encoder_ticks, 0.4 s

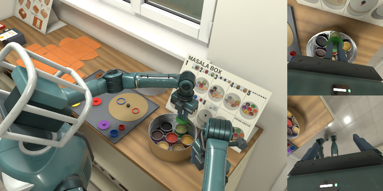R joints 115 49 -92 98 -71 105 -129, 442 -237 290, 0 0 -100, 0 -100 0, 110. L joints 82 14 -72 55 74 -99 60, 598 118 121, 0 0 -100, 37 -93 0, 15. Torso joints 398. Base. Camera 86 -553 1035, 31 65 -69, 90 -43 0
3359,2608,1005,3166,1243,3239,584,110,2982,2211,1234,2678,2890,924,2735,15,398,0,0,2048

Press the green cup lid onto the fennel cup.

3359,2608,1005,3166,1242,3239,584,110,2957,2209,1230,2673,2877,948,2732,0,398,0,0,2048
